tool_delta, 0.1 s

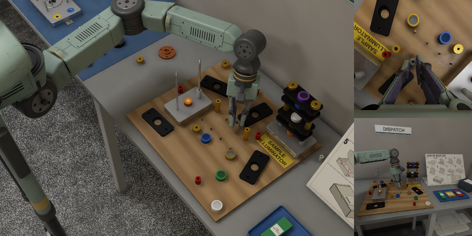R 164 1060 794, -6 97 -25, -97 0 24, 15. Base. Camera 1909, -1 80 60, 100 1 0

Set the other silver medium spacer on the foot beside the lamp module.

R502500491500500500485 B500500500
